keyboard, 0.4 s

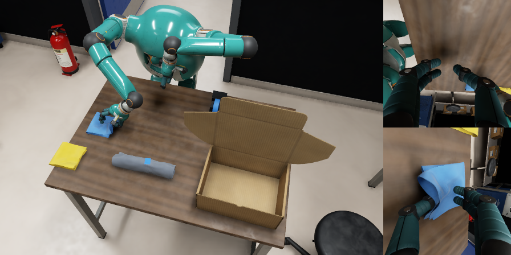R -386 1145 879, -65 75 7, -72 -65 23, 24, tips 0 -21 146, 12 20 146, -12 20 147. L -113 1011 1005, -18 98 9, -26 4 -96, 23, tips 0 21 146, 12 -20 147, -12 -19 147. Base. Camera 1184, 1 80 60, 100 -1 0

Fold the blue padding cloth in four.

R> d12 r3 s3 x1 L> x1
